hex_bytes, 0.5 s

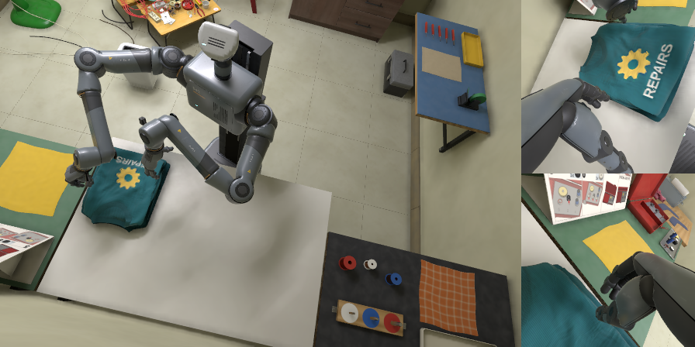R -576 1214 422, 12 99 1, -99 12 -10, 20, tips 17 29 124, 25 65 125, 6 65 125, -14 66 121. L -260 1095 490, 32 90 31, 61 -44 66, 96, tips 17 13 122, 29 -106 123, 6 -107 124, -18 -107 121. Base. Camera 1324, 12 92 38, 99 -13 0

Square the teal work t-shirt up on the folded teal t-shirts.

83080A9CC7CB8479B2C99800800800800800800800800800800800800800800800800800800000800800800800800800800800800800800800800800800
